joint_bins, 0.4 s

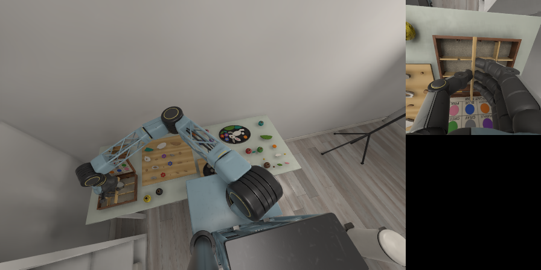R joints -25 98 84 95 -100 80 30, 288 688 94, -2 10 -100, -3 99 10, 0, tips 0 -12 175, 30 9 177, 0 9 178, -30 9 178. Torso joints 709. Base. Head -12 57. Camera 9 191 987, 53 -11 -84, -20 -98 0

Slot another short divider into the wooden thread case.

123 132 125 116 125 124 122 0 128 128 128 128 128 128 128 128 128 128 128 128 129 128 128 128 128 128
